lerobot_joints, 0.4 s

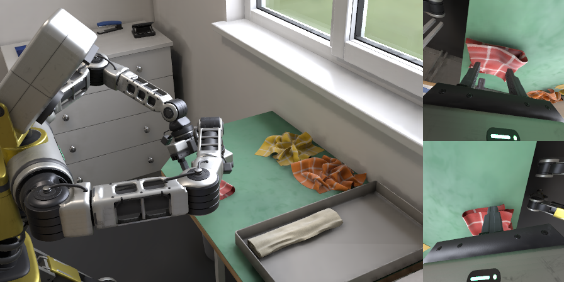R joints 87 16 -91 79 -92 88 140, 488 -36 39, 0 1 -100, -97 -23 0, 0. L joints 101 35 -115 96 111 -43 -27, 488 55 43, 12 -49 -86, 97 23 0, 57. Torso joints 298. Base. Camera 20 -1078 875, 35 79 -50, 90 -44 -5
{"right_j1.pos": 87.3, "right_j2.pos": 16.1, "right_j3.pos": -90.8, "right_j4.pos": 79.3, "right_j5.pos": -92.0, "right_j6.pos": 87.9, "right_j7.pos": 139.9, "right_grip.pos": 0, "left_j1.pos": 101.3, "left_j2.pos": 35.0, "left_j3.pos": -114.6, "left_j4.pos": 96.2, "left_j5.pos": 111.2, "left_j6.pos": -43.2, "left_j7.pos": -26.6, "left_grip.pos": 51, "t1.pos": 298.5, "forward.pos": 0.0, "left.pos": 0.0, "turn_left.pos": 0.0}

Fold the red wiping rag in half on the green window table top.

{"right_j1.pos": 86.1, "right_j2.pos": 15.8, "right_j3.pos": -91.5, "right_j4.pos": 79.0, "right_j5.pos": -93.0, "right_j6.pos": 86.5, "right_j7.pos": 139.8, "right_grip.pos": 0, "left_j1.pos": 99.7, "left_j2.pos": 34.2, "left_j3.pos": -116.7, "left_j4.pos": 95.4, "left_j5.pos": 110.6, "left_j6.pos": -40.3, "left_j7.pos": -27.2, "left_grip.pos": 51, "t1.pos": 298.5, "forward.pos": 0.2, "left.pos": 0.0, "turn_left.pos": 0.0}
